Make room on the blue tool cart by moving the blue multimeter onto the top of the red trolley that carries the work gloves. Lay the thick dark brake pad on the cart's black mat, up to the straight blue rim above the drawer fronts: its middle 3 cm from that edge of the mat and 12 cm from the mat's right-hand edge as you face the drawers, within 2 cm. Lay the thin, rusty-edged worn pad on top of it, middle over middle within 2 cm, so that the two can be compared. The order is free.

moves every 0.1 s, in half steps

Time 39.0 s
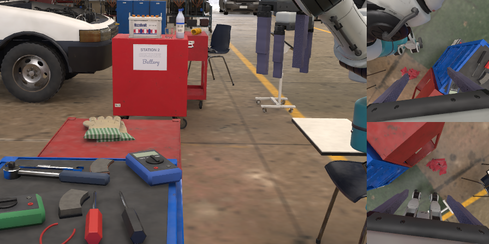C515 R579557606500600500569500572128e636503653 L555542525500600500431500428128e553495453

hold
hold
L495500503502494499500
L487500506504484500500
L479502508508474497500
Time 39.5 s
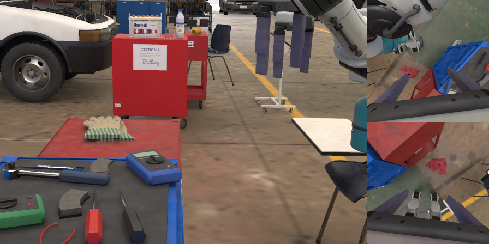C515 R579557606500600500569500572128e636503653 L554542525501600501433501426128e552496452

L471504511510466496500e499516491
L464504513511456495500e501516490
L455506514513448494500e497526488
L446510515515440493500e493534488
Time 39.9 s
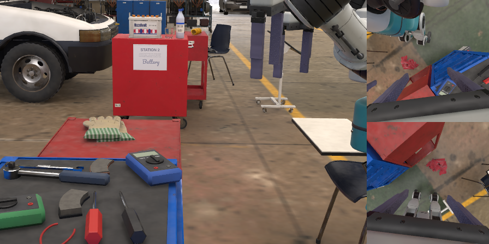C515 R579557606500600500569500572128e636503653 L546543528503599511463511408128e552501450

L437514513515434490500e494536490
L433518514514428489500e492536491
L428524512513424487500e489540493
L425532512513420483500e486542497
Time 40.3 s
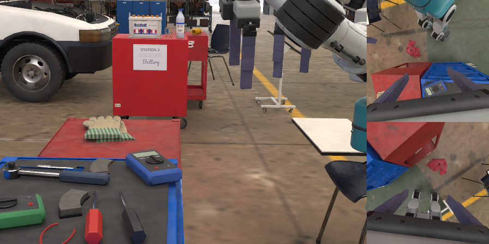C515 R579557606500600500569500572128e636503653 L531547531503597523517522404128e549509449

L423540508512418481500e485542502
L421548509507418481500e482542504
L423554508504420481500e479540508
L426560506503422479500e480536510
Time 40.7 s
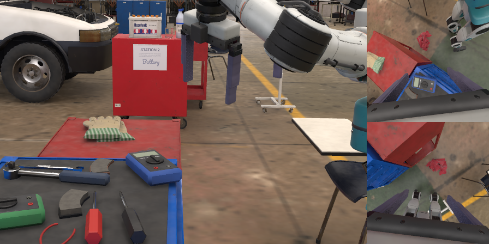C515 R579557606500600500569500572128e636503653 L514557533501595530573520435128e545518449

L430564506502424480500e480534513
L435566505498426482500e476532515
L439566505496430486500e477526519
L444564502494436487500e481522519
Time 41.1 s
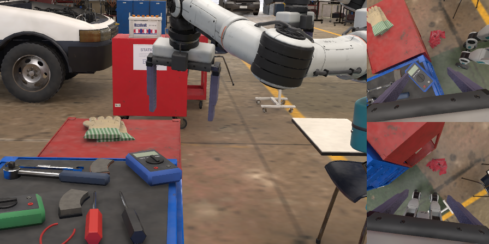C515 R579557606500600500569500572128e636503653 L499572534498595530599507484128e541526453

L451562500495442489500
L458556500495448492500
L464550499492456495500e483514515
Re502496499 L468542499493462497500e488506515
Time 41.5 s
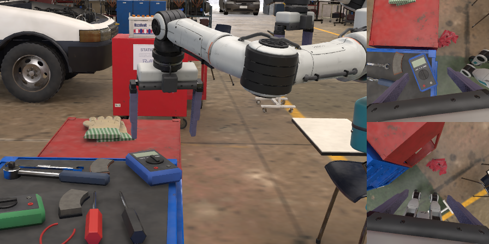C515 R579557606500600500569500572128e636503653 L491583534495597525598500520128e536530458

L474534500494468499500e489504509
L477526498496474500500e491506508
L485522498497482499500e493504507
L490512499498490501500e496502505
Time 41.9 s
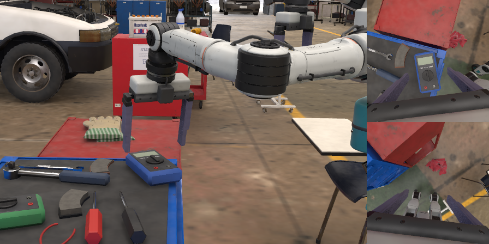C515 R579557606500600500569500572128e636502653 L485590534492598519591500541128e534531460

Le498500501
L502500499500500500500
hold
L500500500
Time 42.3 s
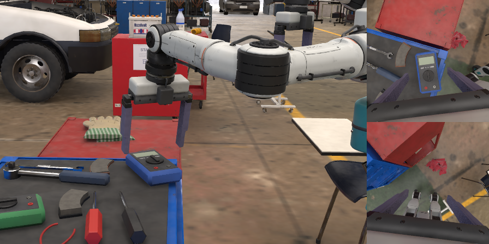C515 R579557606500600500569500572128e636502653 L485591534491598519590500544128e534531460

L500502500500500500481
L500514500
L501528497
L501542497
